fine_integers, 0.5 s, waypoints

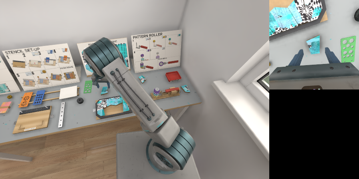R 546 319 858, 0 0 -100, 12 99 0, 70. Base. Camera -4 143 1564, 58 -6 -82, -10 -99 0
54577,31924,85774,-1843,-31319,-73,6958,0,0,0

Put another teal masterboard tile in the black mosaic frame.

54506,31948,84828,-1550,-31361,-95,6158,1,0,5
